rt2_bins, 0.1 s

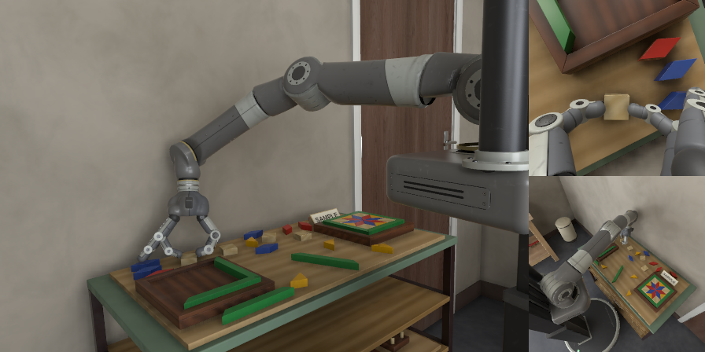R 607 437 830, -26 12 -96, 24 97 5, 34, tips 0 -30 157, 30 117 164, 0 27 160, -30 118 163. Base. Camera -400 635 1182, 91 -39 -14, -40 -92 -5

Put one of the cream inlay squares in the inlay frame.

0 128 128 135 128 128 128 205 128 128 128 128 128 128 128 128 128 128 128 128 128 128 128
